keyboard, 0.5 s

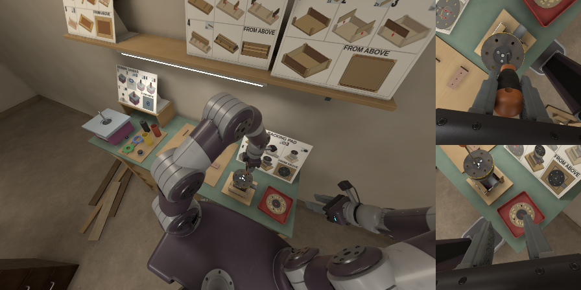R 380 595 171, -29 82 49, 87 1 50, 44. L 157 645 354, 1 100 1, 4 1 -100, 33. Base. Camera 975, 0 80 61, 100 0 0

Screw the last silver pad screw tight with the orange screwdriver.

L> f7 e1 x32
